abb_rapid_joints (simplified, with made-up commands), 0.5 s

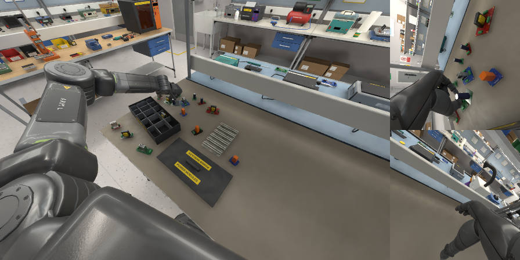R joints 138 84 -109 121 -104 95 -119, 382 -417 1175, 0 0 -100, 88 -48 0, 96, tips 15 -12 123, 21 106 124, 4 106 125, -13 107 122, -28 104 102. L joints 98 51 -123 77 52 -33 26, 626 421 935, 19 46 -87, -94 35 -2, 4, tips 15 -33 124, 16 -60 125, 7 -44 70, -10 -40 62, -21 -40 56. Torso joints 336. Base. Head 23 49. Camera 70 31 1424, 59 26 -76, 40 -92 -1
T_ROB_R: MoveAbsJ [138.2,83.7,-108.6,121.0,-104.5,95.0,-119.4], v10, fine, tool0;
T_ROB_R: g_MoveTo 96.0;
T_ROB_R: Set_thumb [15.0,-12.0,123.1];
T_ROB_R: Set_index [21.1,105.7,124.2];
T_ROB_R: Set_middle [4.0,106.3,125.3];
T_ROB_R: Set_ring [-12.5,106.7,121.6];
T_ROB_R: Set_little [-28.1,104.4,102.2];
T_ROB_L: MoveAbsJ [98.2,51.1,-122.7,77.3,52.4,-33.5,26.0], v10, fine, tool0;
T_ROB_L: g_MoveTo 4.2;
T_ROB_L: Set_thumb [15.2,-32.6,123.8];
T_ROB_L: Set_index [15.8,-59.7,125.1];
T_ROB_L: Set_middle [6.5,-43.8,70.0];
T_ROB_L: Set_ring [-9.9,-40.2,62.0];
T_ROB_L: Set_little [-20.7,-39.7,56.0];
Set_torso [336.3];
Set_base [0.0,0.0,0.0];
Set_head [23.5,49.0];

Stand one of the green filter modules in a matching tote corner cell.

T_ROB_R: MoveAbsJ [138.5,83.5,-108.3,120.8,-104.2,95.3,-119.6], v10, fine, tool0;
T_ROB_L: MoveAbsJ [103.7,62.2,-120.4,84.6,49.2,-49.4,34.1], v300, fine, tool0;
T_ROB_L: g_MoveTo 0.0;
T_ROB_L: Set_thumb [16.9,-45.9,119.3];
T_ROB_L: Set_index [18.1,-46.2,120.2];
T_ROB_L: Set_middle [6.6,-44.0,65.2];
T_ROB_L: Set_ring [-9.8,-41.1,57.2];
T_ROB_L: Set_little [-21.1,-40.6,52.6];
Set_torso [333.3];
Set_base [0.0,0.2,0.0];
Set_head [23.4,48.9];
